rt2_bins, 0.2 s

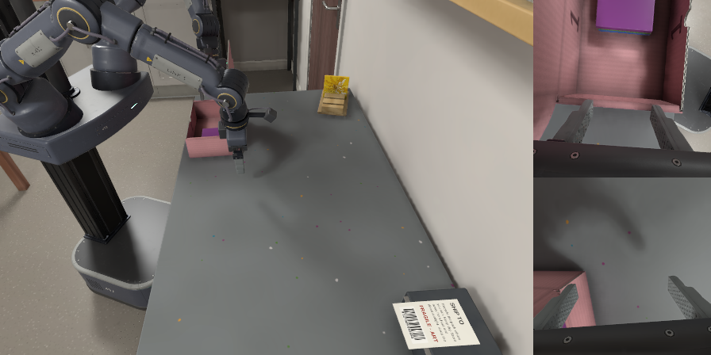R 598 -42 79, -10 23 -97, 39 -89 -25, 110. L 382 229 82, 13 -29 -95, -91 -40 0, 70. Base. Camera 929 -697 629, -27 70 -66, 94 34 -3

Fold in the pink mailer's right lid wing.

0 115 125 130 118 124 128 0 128 127 126 128 128 128 93 128 128 128
